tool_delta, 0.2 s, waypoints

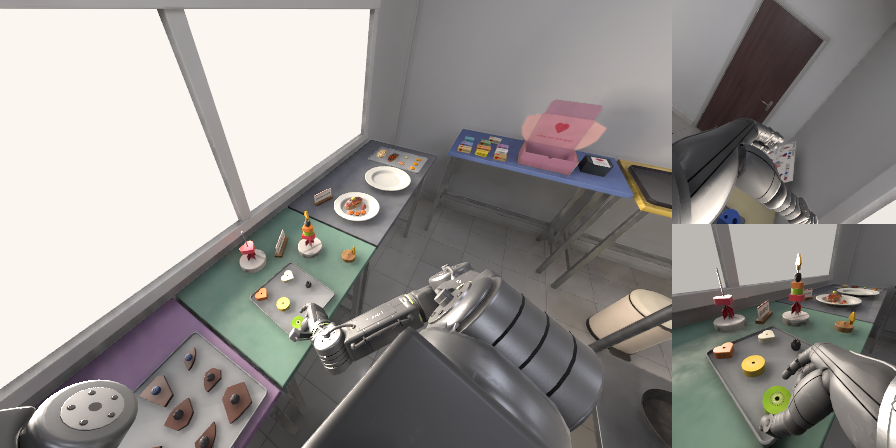R -105 653 294, -63 77 13, 19 0 98, 33, tips 12 7 105, 12 69 105, 5 36 62, -9 34 55, -18 32 50. L -581 153 -198, -98 22 3, 2 -5 100, 81, tips 13 10 103, 18 -89 104, 3 -90 105, -11 -90 102, -24 -88 86. Base. Head -42 43. Camera 691, 0 68 73, 100 0 0

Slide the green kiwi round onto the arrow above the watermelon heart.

R490502515500500500495t500503500i500495500m500500500r500500500l501500499 L500500500500500500500 B500500500
